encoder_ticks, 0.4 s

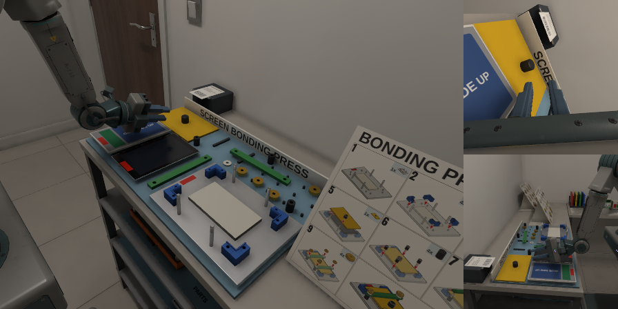R joints -42 48 -8 122 42 -61 -75, 607 224 905, 95 -5 -29, 26 -33 91, 23. Torso joints 527. Base. Camera 162 -456 1323, 62 53 -58, 69 -72 7
1571,2590,1959,3432,2520,1356,1197,23,527,0,0,2048

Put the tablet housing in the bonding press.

1490,2680,1920,3321,2581,1299,989,23,528,0,0,2048
